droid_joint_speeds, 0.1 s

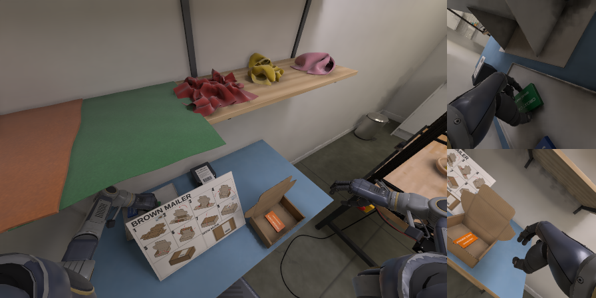R joints 103 51 -72 77 106 -81 -78, 390 -450 1049, 28 26 -93, 69 62 38, 36, tips 14 21 124, 23 72 125, 7 72 125, -10 40 66, -21 39 59. L joints 66 38 -63 48 75 -78 -122, 440 366 819, 18 1 -98, -8 100 0, 33, tips 15 -13 124, 16 -78 126, 6 -44 68, -10 -40 60, -21 -40 54. Torso joints 728. Base. Head 0 45. Camera 114 -1 1592, 71 0 -71, 0 -100 0

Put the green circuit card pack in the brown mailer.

[0.00, 0.00, 0.00, 0.00, 0.00, 0.00, 0.00, 0.63, 0.000, 0.000, 0.000, 0.000, 0.000, 0.000, 0.000, 0.000, 0.000, 0.000, 0.000, 0.000, 0.000, 0.000, 0.000, 0.10, 0.00, -0.01, 0.21, -0.05, -0.10, 0.14, 0.81, 0.000, 0.000, 0.000, 0.000, 0.000, 0.000, 0.000, 0.000, -0.009, 0.000, 0.000, 0.000, -0.002, -0.003, -0.014, 0.000, 0.000, 0.000, 0.00, 0.00, 0.00]
